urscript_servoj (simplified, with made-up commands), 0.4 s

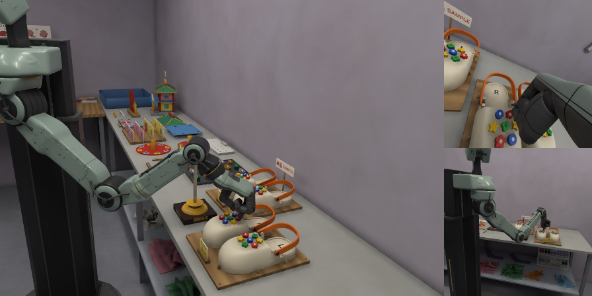R joints -68 43 87 4 -87 -5, 320 693 105, 2 9 -100, 26 96 9, 0, tips 27 53 96, 24 55 148, 8 52 90, -14 49 80. Torso joints 494. Base. Camera 1264 453 667, -93 17 -33, 16 99 4
servoj([-1.1880, 0.7482, 1.5100, 0.0784, -1.5266, -0.0915])
rq_move(255)
set_thumb([0.027, 0.053, 0.096])
set_index([0.024, 0.055, 0.148])
set_middle([0.008, 0.052, 0.090])
set_ring([-0.014, 0.049, 0.080])
set_torso([0.494])
set_base([0.000, 0.000, 0.0000])

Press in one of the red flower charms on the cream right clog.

servoj([-1.1879, 0.7643, 1.4828, 0.0843, -1.5165, -0.0993])
set_index([0.023, 0.056, 0.148])
